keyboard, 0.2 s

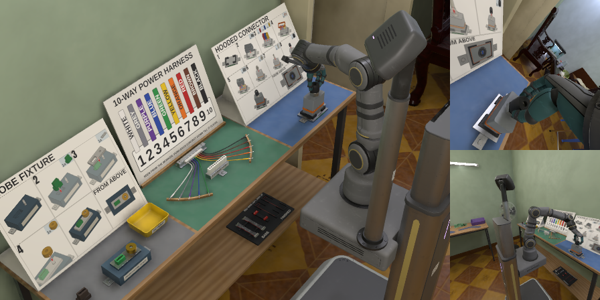R 286 1253 1848, -2 100 0, 67 1 74, 27, tips 12 18 105, 17 57 105, 4 58 105. Base. Camera 1372, -1 64 77, 100 2 0

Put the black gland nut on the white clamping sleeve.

> d1 e23 x15
